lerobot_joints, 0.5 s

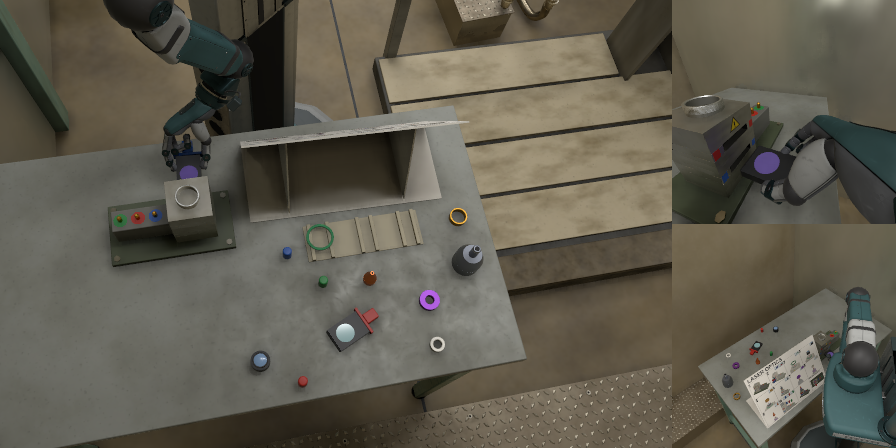R joints 91 89 124 -87 53, 93 -362 59, 48 -44 -76, -65 -76 3, 28, tips 17 18 124, 15 77 125, 6 45 63. Torso joints 919. Base. Camera 647 -678 1296, -18 32 -93, 75 65 8
{"j1.pos": 90.5, "j2.pos": 88.5, "j3.pos": 124.5, "j4.pos": -86.7, "j5.pos": 53.5, "grip.pos": 29, "thumb_x.pos": 17.1, "thumb_y.pos": 17.8, "thumb_z.pos": 124.3, "index_x.pos": 15.0, "index_y.pos": 77.1, "index_z.pos": 125.2, "middle_x.pos": 6.4, "middle_y.pos": 44.9, "middle_z.pos": 62.8, "t1.pos": 918.6, "forward.pos": 0.0, "left.pos": 0.0, "turn_left.pos": 0.0}

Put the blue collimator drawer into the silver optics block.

{"j1.pos": 89.3, "j2.pos": 87.6, "j3.pos": 124.0, "j4.pos": -85.3, "j5.pos": 53.5, "grip.pos": 14, "thumb_x.pos": 17.8, "thumb_y.pos": 33.8, "thumb_z.pos": 121.4, "index_x.pos": 16.9, "index_y.pos": 61.5, "index_z.pos": 122.5, "middle_x.pos": 6.4, "middle_y.pos": 44.9, "middle_z.pos": 62.7, "t1.pos": 918.6, "forward.pos": -0.1, "left.pos": 0.0, "turn_left.pos": 0.0}
